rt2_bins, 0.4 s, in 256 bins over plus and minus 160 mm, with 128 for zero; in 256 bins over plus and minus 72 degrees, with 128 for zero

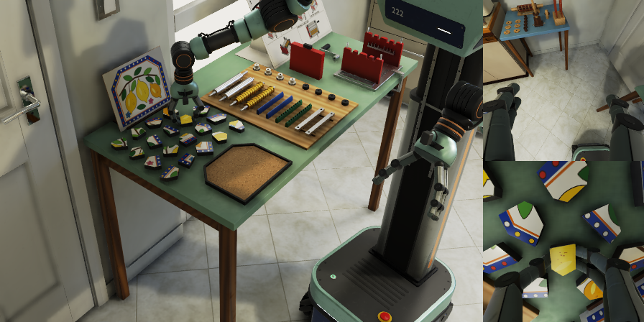R 421 -606 18, 0 0 -100, 85 -52 0, 32, tips 0 -25 145, 12 24 146, -12 24 146. L 470 248 299, 71 1 -70, -6 -100 -8, 126, tips 0 75 145, 12 -74 147, -12 -74 147. Base. Camera 1352 705 1130, -52 -58 -63, -75 66 2

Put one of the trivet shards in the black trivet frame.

0 129 148 154 128 128 132 221 128 128 128 128 128 128 128 128 128 128 128 128 128 128 128 0 128 128 128 128 128 128 128 128 128 128 128 128
